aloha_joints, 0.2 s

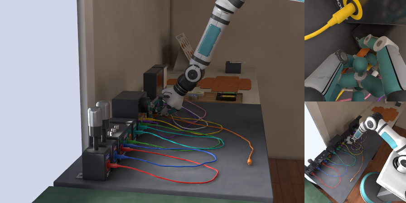R joints 13 67 88 -6 -15 75, 750 -152 36, 63 -12 -77, 8 -97 21, 26, tips 0 16 123, 24 -8 149, 16 23 147, 16 -12 101, 23 8 78. Torso joints 813. Base. Camera 407 1730 519, 18 -96 -21, -98 -19 0
[0.227, 1.174, 1.536, -0.106, -0.268, 1.302, 0.17, 0.000, 0.016, 0.123, 0.024, -0.008, 0.149, 0.016, 0.023, 0.147, 0.016, -0.012, 0.101, 0.023, 0.008, 0.078, 0.813, 0.000, 0.000, 0.000]

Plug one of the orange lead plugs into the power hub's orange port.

[0.240, 1.163, 1.536, -0.248, -0.232, 1.403, 0.23, 0.000, 0.028, 0.101, 0.041, -0.013, 0.152, 0.016, 0.024, 0.147, 0.012, -0.017, 0.093, 0.020, 0.007, 0.094, 0.813, 0.000, 0.000, 0.000]
